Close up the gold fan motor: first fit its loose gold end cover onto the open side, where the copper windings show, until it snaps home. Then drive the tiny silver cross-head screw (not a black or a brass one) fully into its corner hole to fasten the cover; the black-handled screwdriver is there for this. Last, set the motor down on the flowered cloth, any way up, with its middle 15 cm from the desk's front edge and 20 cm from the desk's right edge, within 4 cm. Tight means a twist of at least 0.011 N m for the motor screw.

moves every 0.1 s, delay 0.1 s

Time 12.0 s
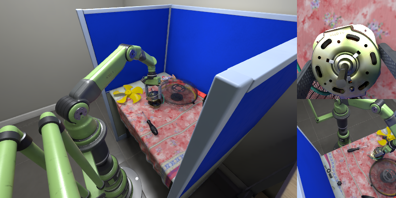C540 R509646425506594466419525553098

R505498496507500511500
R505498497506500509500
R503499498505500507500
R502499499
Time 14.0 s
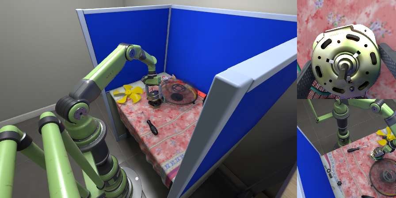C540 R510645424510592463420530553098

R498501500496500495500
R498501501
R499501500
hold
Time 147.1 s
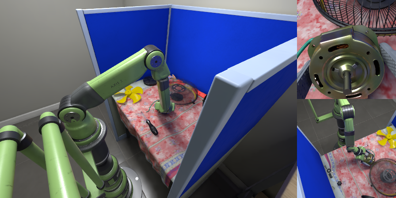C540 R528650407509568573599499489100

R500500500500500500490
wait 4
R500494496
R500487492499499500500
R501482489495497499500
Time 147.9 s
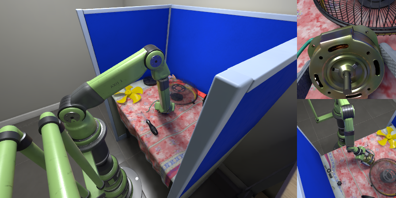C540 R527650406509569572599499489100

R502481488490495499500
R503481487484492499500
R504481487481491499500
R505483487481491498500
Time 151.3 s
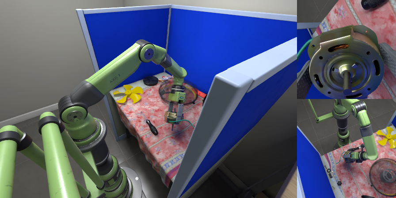C540 R535632360490577438471558576100

R507497484489468512500
R507497484488468512500
R507497485487468512500
R507497486487468513500
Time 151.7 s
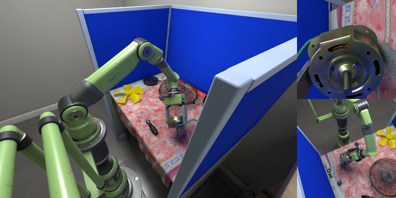C540 R538632353509567426434559546100

R507497487487469513500
R507497487486470513500
R506498488486470514500
R506499489486470514500
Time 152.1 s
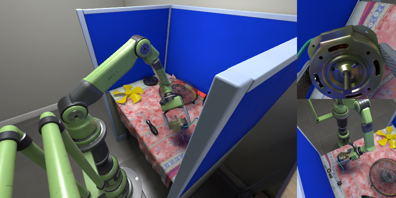C540 R541631348531557424413550502100

R507499489487470514500
R507499489487469514500
R506499488488470515500
R505500488488470516500
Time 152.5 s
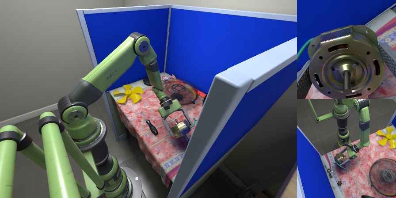C540 R544632343551552432414529458100

R505501488489470516500
R505502489491471514500
R503500493495481509500
hold
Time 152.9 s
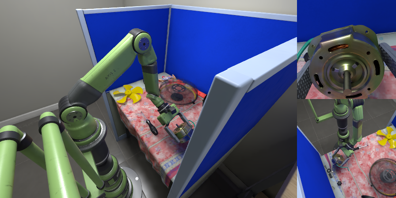C540 R546633339565557449436504423100

R500497501499499500500
R499498501499500499500
hold
R500498500
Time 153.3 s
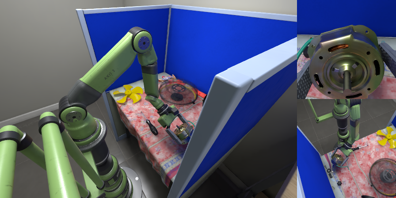C540 R546633338566558452442500419100

hold
R496502491500504500500
R488509476502510501500
R481516463504516503500
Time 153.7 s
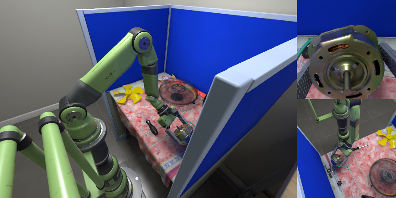C540 R545634336564559451439500421100

R479518458505518504500
R480518460504518505500
R480518461504518504500
R486515469503514503500
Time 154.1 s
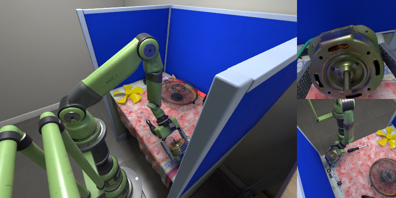C540 R537642320547566441422500437100

R493513477
R501510486
R503508489
R504506492
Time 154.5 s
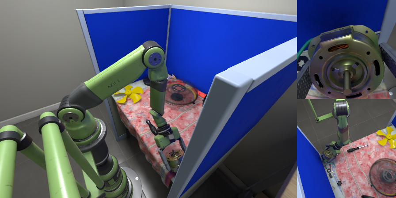C540 R535648311540568439417500445100

R503504492
R503503494
R503501495
R503499497
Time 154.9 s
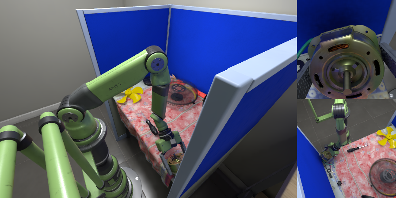C540 R537650308540568439417500445100

hold
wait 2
R501500499
R501502499500500500510
hold
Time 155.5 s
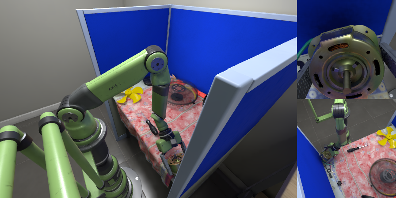C540 R537650308540568439416500445100

R501502499
hold
hold
hold
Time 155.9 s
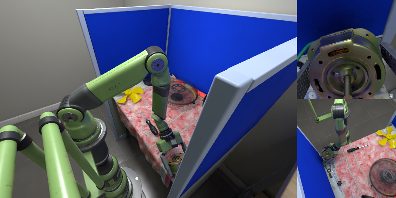C540 R537650308540568439416500445104

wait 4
R499500501
hold
hold
hold
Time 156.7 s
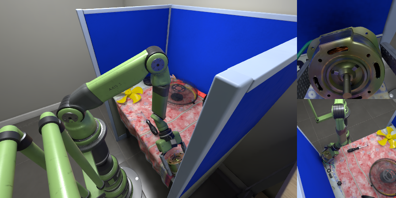C540 R537651308540568439417500445104

R498496503
R495492507
R492487512
R490485514
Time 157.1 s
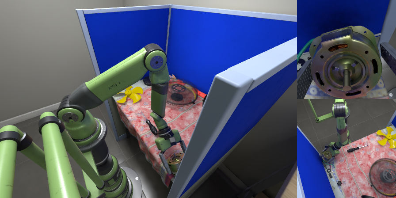C540 R536649310540568439417500445104

R488480518
R488479518
R491485513
hold
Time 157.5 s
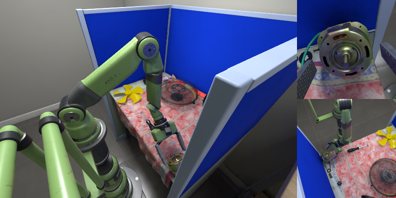C540 R531641316540568439417500445104

hold
hold
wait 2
R498496510498509498494
R495493519497518496488
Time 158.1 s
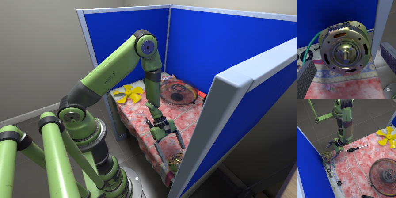C540 R531640317540568439416500445104

R491493522497528495500
R489495516500534494482
R489498514503537495500
R489499515505538496494
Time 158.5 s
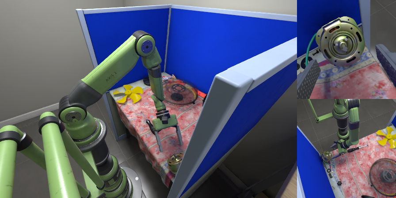C540 R528638324522564426403504475086

R488500516507538497500
R487500518508538498494
R487501519507538499500
R487502521506538500494
